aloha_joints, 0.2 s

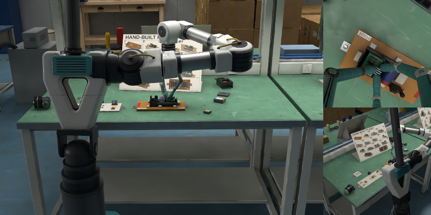R joints 145 85 -118 129 -79 98 131, 377 -315 855, 0 2 -100, -5 100 2, 9, tips 0 -8 198, 12 7 199, -11 5 200. Torso joints 178. Base. Camera -1201 -417 1398, 93 8 -35, 8 -100 -2
[2.533, 1.489, -2.063, 2.257, -1.375, 1.702, 2.291, 0.05, 0.000, -0.008, 0.198, 0.012, 0.007, 0.199, -0.011, 0.005, 0.200, 0.178, 0.000, 0.000, 0.000]

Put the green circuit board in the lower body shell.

[2.509, 1.505, -2.073, 2.263, -1.401, 1.674, 2.272, 0.00, 0.000, -0.002, 0.197, 0.000, 0.002, 0.195, 0.002, 0.001, 0.195, 0.178, 0.000, 0.000, 0.000]
